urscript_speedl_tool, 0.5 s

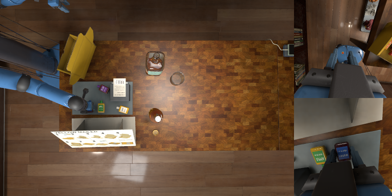R -364 1148 -45, 0 99 -15, -100 0 0, 47. L -476 1053 565, 20 98 -1, -2 -1 -100, 35. Base. Camera 1175, 1 100 2, 100 -1 0

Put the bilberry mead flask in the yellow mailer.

speedl(in_tool([0.009, -0.001, -0.060, 0.00, 0.00, 0.00]), a=5) # right
rq_move(165) # right
speedl(in_tool([0.000, 0.000, 0.000, 0.00, 0.00, 0.00]), a=5) # left
rq_move(160) # left
set_base([0.000, 0.000, 0.000])
